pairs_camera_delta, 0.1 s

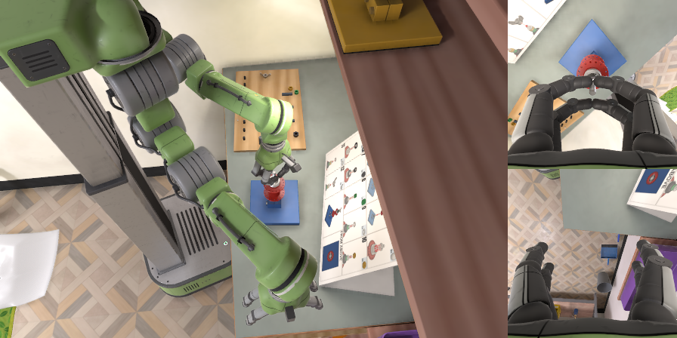R 60 283 764, 5 53 85, 98 -19 7, 126, tips 18 -74 147, 18 74 147, -18 74 147, -18 -74 147. L 56 15 1032, 5 53 85, -75 58 -32, 0, tips 19 9 131, 18 -8 131, -18 -6 130, -18 7 130. Base. Camera 1062, -5 -53 -85

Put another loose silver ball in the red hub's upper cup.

R: position x=+0 y=+0 z=+0 | L: position x=-1 y=+10 z=+21 rotation rx=-0.1 ry=+0.1 rz=+0.0 grip=-1 thumb thumb_x=+0 thumb_y=-3 thumb_z=-1 index index_x=+0 index_y=+4 index_z=-2 middle middle_x=+0 middle_y=+3 middle_z=-1 ring ring_x=+0 ring_y=-3 ring_z=-1 | base forward=+0 left=+0 turn_left=+0.0
